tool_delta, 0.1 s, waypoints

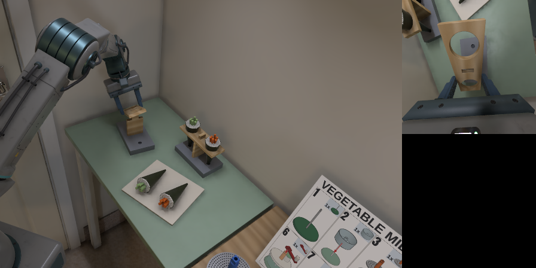R -154 702 908, 27 96 -1, -86 23 -46, 57. Base. Camera 820, 9 66 75, 99 -13 0

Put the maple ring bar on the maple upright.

R505498497495487499491 B501500500
